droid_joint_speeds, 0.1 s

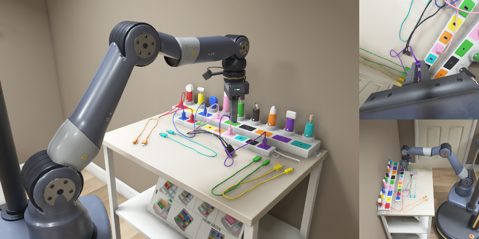R joints -18 44 48 -2 87 36, 606 173 120, 4 -2 -100, 31 95 -1, 11. Torso joints 343. Base. Camera 151 -653 481, 29 88 -37, 95 -31 0

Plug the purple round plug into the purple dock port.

[0.17, 0.25, -0.48, 0.26, 0.55, 0.46, 1.00, 0.000, 0.000, 0.000, 0.00]
